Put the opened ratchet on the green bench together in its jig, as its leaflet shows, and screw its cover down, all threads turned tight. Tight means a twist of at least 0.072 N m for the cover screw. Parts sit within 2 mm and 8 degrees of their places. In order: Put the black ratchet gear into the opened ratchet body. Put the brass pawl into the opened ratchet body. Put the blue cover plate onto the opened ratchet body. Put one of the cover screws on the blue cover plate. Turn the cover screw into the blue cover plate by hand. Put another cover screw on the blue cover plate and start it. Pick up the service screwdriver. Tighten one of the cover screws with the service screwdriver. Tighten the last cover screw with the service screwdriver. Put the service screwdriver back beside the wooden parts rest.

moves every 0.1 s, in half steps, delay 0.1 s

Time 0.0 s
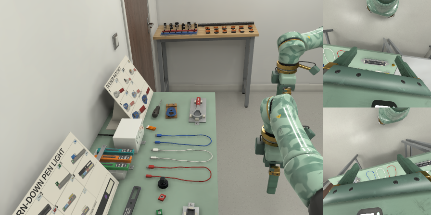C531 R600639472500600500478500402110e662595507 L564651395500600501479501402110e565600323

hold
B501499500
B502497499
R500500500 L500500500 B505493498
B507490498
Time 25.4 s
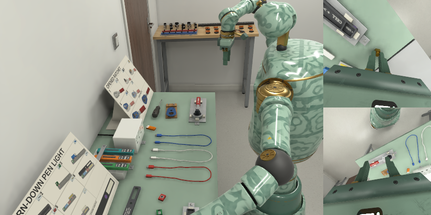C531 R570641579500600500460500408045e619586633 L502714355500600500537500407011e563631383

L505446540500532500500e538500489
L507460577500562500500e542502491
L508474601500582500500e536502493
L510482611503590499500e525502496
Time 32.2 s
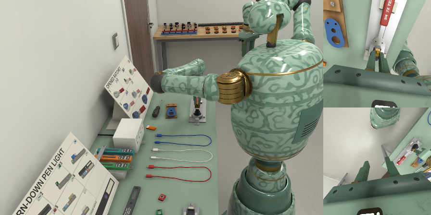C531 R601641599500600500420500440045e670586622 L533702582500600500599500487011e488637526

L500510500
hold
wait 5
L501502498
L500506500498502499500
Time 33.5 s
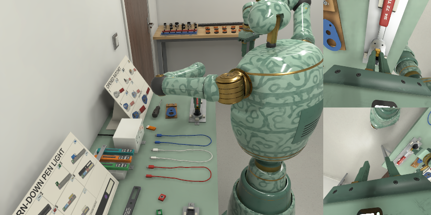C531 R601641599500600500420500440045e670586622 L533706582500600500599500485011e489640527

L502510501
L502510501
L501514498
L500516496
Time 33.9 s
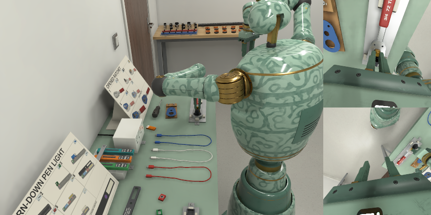C531 R601641599500600500420500440045e670586622 L533708583500600500599500485011e489642527

L501500498
L499500497
hold
hold
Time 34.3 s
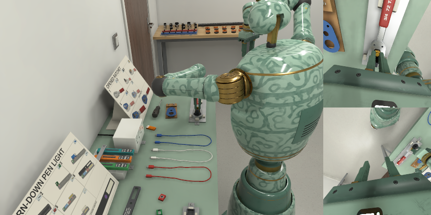C531 R601641599500600500420500440045e670586622 L533708583500600500599500485011e489642527

hold
L501500498
L499498497
L500492496500502500500
L500488496
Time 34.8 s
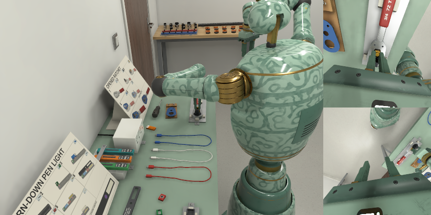C531 R601641599500600500420500440045e670586622 L533708582500600500599500485011e489641527

hold
L501496498
hold
hold
hold
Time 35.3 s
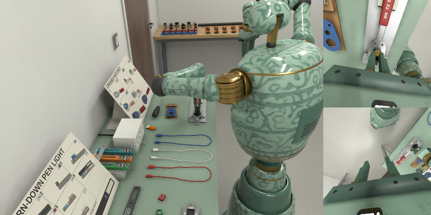C531 R601641599500600500420500440045e670586622 L533706582500600500599500485011e489641526

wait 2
L500500500507500499500
L500500500513500498500
L500500500515502497500
L501500503515502497500
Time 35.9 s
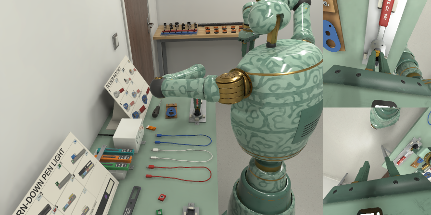C531 R601641599500600500420500440045e670586622 L533706582501600507599500484011e487642523

L501498503513500498500
L502498501508500498500
hold
L500500500502500501500
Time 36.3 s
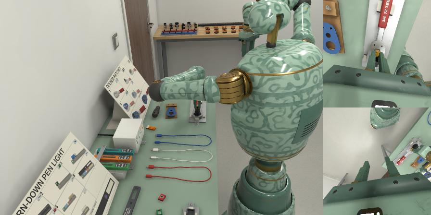C531 R601641599500600500420500440045e670586622 L533706582502599513599500484011e486644520

hold
hold
hold
L501498498
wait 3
L500502500
L500506500
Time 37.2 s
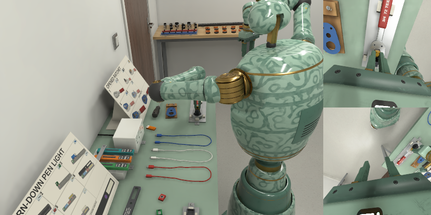C531 R601641599500600500420500440045e670586622 L533706582502599514599500484011e486644520

L500506500
L502502501500498500500
L502502501
L501502498503500499500
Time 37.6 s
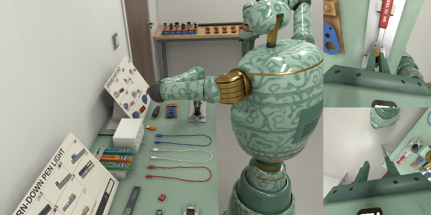C531 R601641599500600500420500440045e670586622 L533707583502599514599500485011e486645520

L501504498505500498500
L499504497510500499500
L499506497512500500500
L502506497511500497500
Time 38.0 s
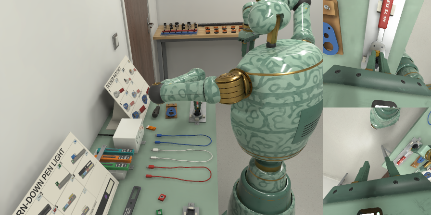C531 R601641599500600500420500440045e670586622 L533708583502598518599500485011e486646518

L501508498510500499500
L501508498507500499500
L501508498505500498500
hold
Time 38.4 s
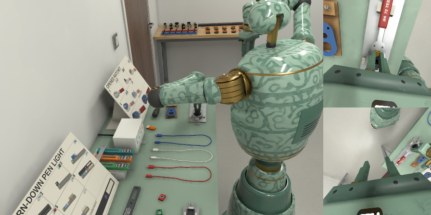C531 R601641599500600500420500440045e670586622 L533710582503597524599501485011e485649515

L500502500
hold
hold
L501500498500500500511
hold
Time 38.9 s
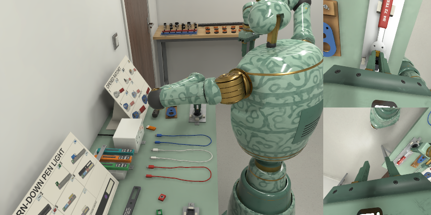C531 R601641599500600500420500440045e670586622 L533711582504597526599500485011e485650514

L501502498
hold
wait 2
L500478500
L496452500
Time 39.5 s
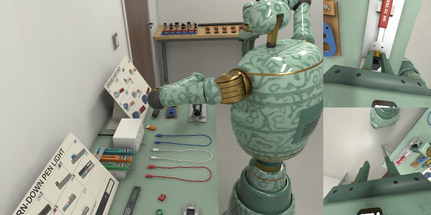C531 R601641599500600500420500440045e670586622 L533711582504596526599500485022e485650514

L478438502495498502500
L455444503490496501500
L425466507485494503500
L401488509480492503540
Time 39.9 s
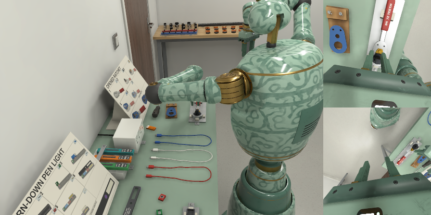C531 R601641599500600500420500440045e670586622 L526699583503598522599500487022e482640513

L391498511478490502540
L394502510478490502540
L406512509481492501522
L423526507485494503500
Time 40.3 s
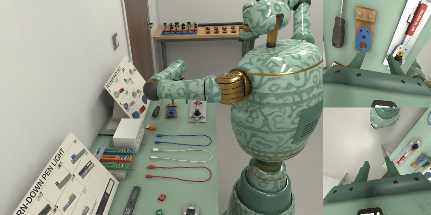C531 R601641599500600500420500440045e670586622 L503699585501600506600499493075e482638514

L457544504492496502500
L486554501
L500548500
L503532499
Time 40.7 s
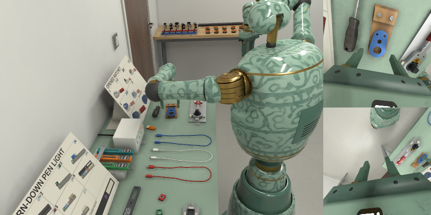C531 R601641599500600500420500440045e670586622 L495709585501600500600499496076e484643516

L503514499
hold
L500500500
hold
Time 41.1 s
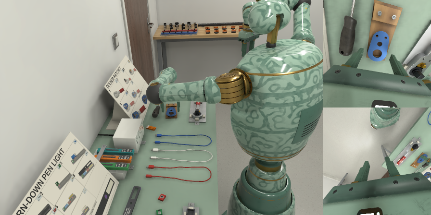C531 R601641599500600500420500440045e670586622 L495712585500600500600500496076e484644516

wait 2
L501508498500498500500
L503516499
L503516499500498500500
L501510498
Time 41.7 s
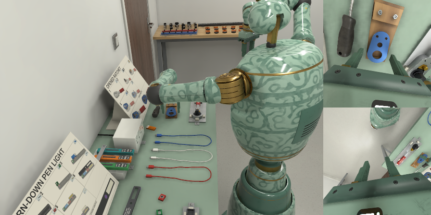C531 R601641599500600500420500440045e670586622 L496714585500600500600500497076e484645516

hold
hold
L500500500500500500460
L500500500500500500460
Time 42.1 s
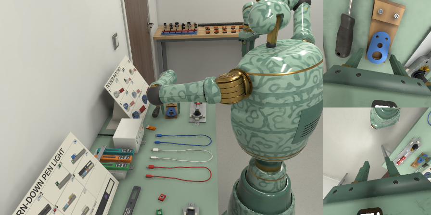C531 R601641599500600500420500440045e670586622 L495715585500600500600500497075e485646516

L500500500500500500460
L501500498500500500490
L501500498500500500490
L501500498500500500490
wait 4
L500476500
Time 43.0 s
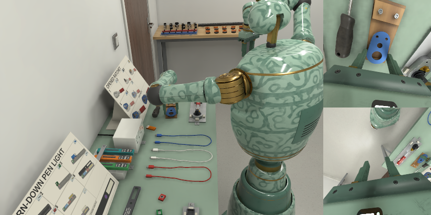C531 R601641599500600500420500440045e670586622 L496715585500600500600500497057e485646516

L504452497
L525440489500502500500
L551446478500504500500
L574468470497506501500
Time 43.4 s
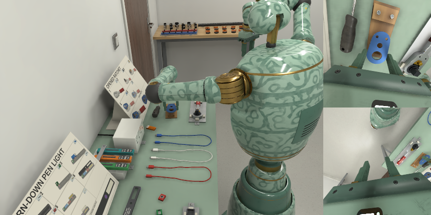C531 R601641599500600500420500440045e670586622 L498707584500600501600500497057e483642515

L591488464498508499500
L597498460498510499500
L597500462498508499500
L583500466498506499500
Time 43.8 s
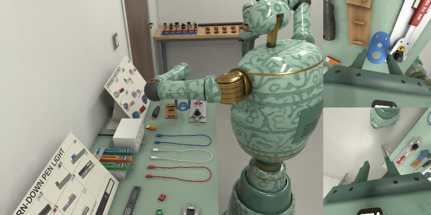C531 R601641599500600500420500440045e670586622 L515703577500600500600500491057e483639514

L566500472500506500500e506494517
L544502483e505496512
L526506489e504500509
L513504493499502497500
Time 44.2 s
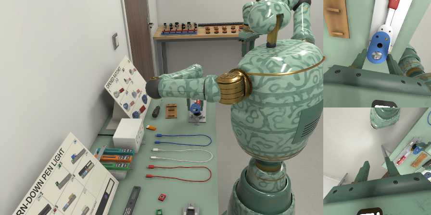C531 R601641599500600500420500440045e670586622 L530704572499600500599501487057e484639518

hold
hold
hold
hold
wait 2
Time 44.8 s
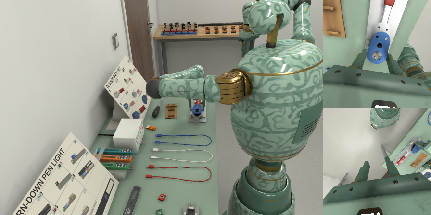C531 R601641599500600500420500440045e670586622 L531704571500600500599499486057e484639518

L501500503
L501500507
L503500511
L503500511
L503502511
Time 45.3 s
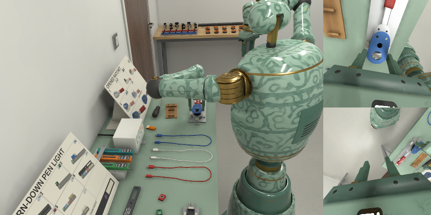C531 R601641599500600500420500440045e670586622 L531704573501600500599499486057e485639519

L501502510
L503500511502498501500
L504500509
L502506505
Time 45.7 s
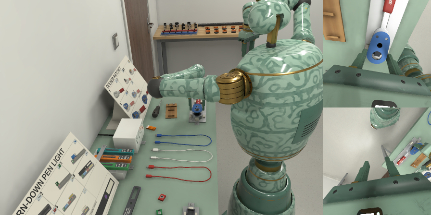C531 R601641599500600500420500440045e670586622 L531705575500600500599500487057e486639521

L499510502
L500510500
L501510498
L501510498
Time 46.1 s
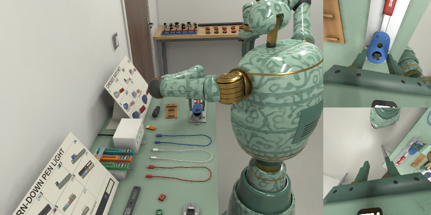C531 R601641599500600500420500440045e670586622 L532707576500600500599500487057e486641522

L501510498
L501510498
L500510500
L500510500
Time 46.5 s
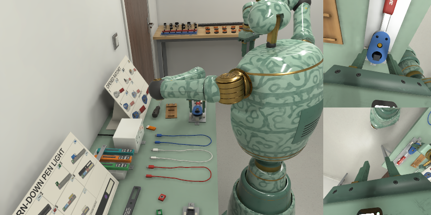C531 R601641599500600500420500440045e670586622 L532709576500600500599500487057e487643521

L501512498
L501512498
hold
hold
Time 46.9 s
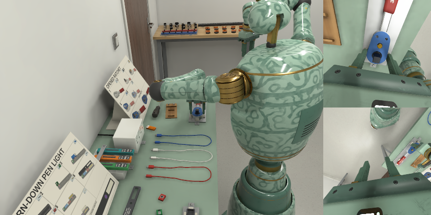C531 R601641599500600500420500440045e670586622 L532711576500600501599500487057e487644521

hold
L500502500
L500500500498500499510
L500500500498500499509
hold
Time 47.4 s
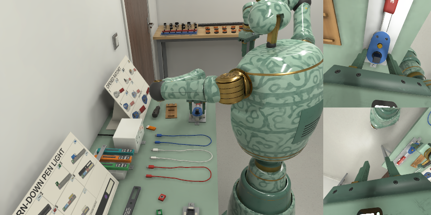C531 R601641599500600500420500440045e670586622 L532711576500600500599500487067e487644522

hold
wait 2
L500470500
L497446501500496500500
L485446515500472500500
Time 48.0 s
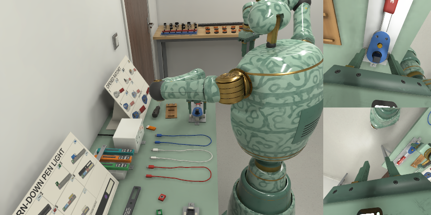C531 R601641599500600500420500440045e670586622 L532709576500600500599500487066e487642522

L471460532500444500500
L459478546499424502500
L453492552499414502460
L450498553500408500460
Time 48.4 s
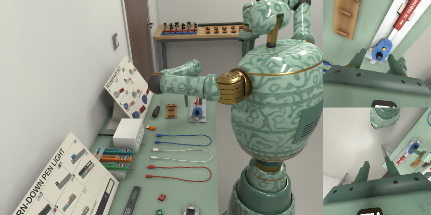C531 R601641599500600500420500440045e670586622 L526701582500600500597500522066e486635523

L451498551502410501460
L450498553501410503500
L449500554501408503500
L452500553502408501500
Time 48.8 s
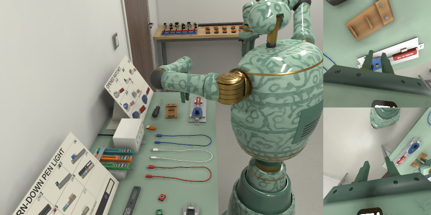C531 R601641599500600500420500440045e670586622 L515700593500600500562500579024e489632528

L452498553502408501500
L451500551501410503500
L456506546501416503500
L471526532502442501500
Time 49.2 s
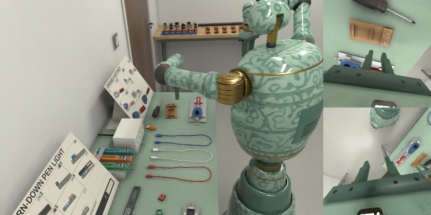C531 R601641599500600500420500440045e670586622 L505701604500600499498501600024e494631535

L484546516502472501500e519522520
L494548506
L499534502
L501518498500500500500
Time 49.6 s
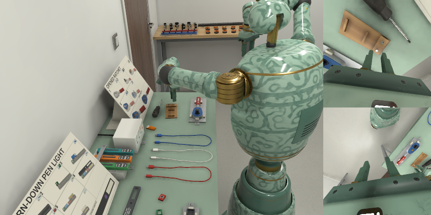C531 R601641599500600500420500440045e670586622 L500708609500600500471500596024e499635540

hold
hold
L500498500
hold
hold
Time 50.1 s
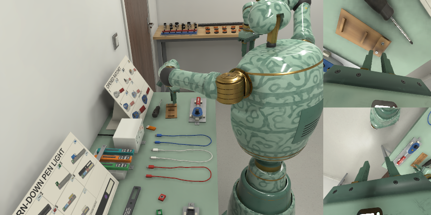C531 R601641599500600500420500440045e670586622 L500711609500600500470500596024e499636540

hold
L501502498500488500493
L501504498500476500500
L501506498502470501500
L503508499502468501500
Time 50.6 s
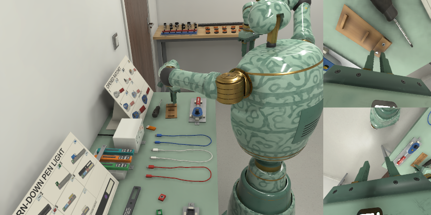C531 R601641599500600500420500440045e670586622 L500712609500600500457500590017e499636540

L501512498500476500500
L501516498500488500500
L501516498500496500500
L503512499
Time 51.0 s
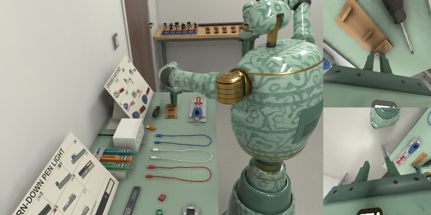C531 R601641599500600500420500440045e670586622 L501714609500600500447500585017e499637540

L503506499
L500502500
hold
hold
hold
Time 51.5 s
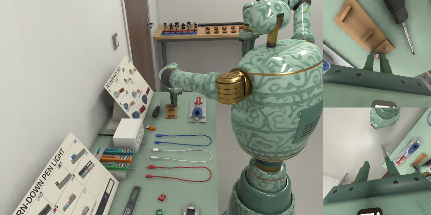C531 R601641599500600500420500440045e670586622 L501715609500600500447500585018e500638541

hold
hold
L501496498
L501492498
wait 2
L501498498500500500483
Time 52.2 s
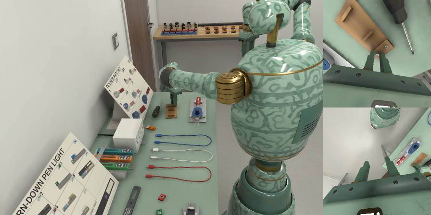C531 R601641599500600500420500440045e670586622 L501715609500600500447500585017e499638540

hold
hold
hold
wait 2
L500476500
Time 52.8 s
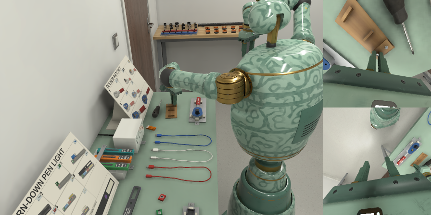C531 R601641599500600500420500440045e670586622 L501714609500600500447500585008e499638540

L506454497500494500500
L531454481500472500500e482454488
L561470460500448500500e478450481
L581486449498432499500e485452485
